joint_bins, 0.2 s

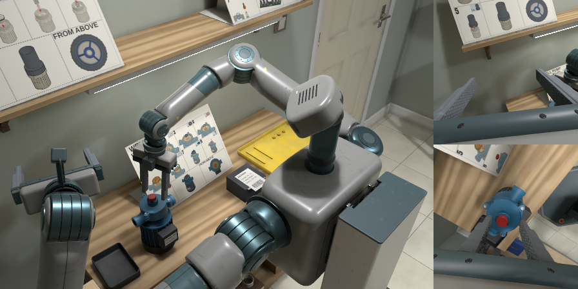R joints 114 -6 -106 91 -69 67 158, 508 191 1047, 5 10 -99, -92 -38 -9, 60. L joints 15 76 60 129 -81 89 20, 411 480 1396, 92 -26 -28, -28 -96 -3, 128. Torso joints 717. Base. Camera -305 662 1939, 58 -54 -61, -68 -73 -1

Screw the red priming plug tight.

126 144 133 155 104 112 86 120 128 128 128 128 128 128 128 255 128 128 128 128
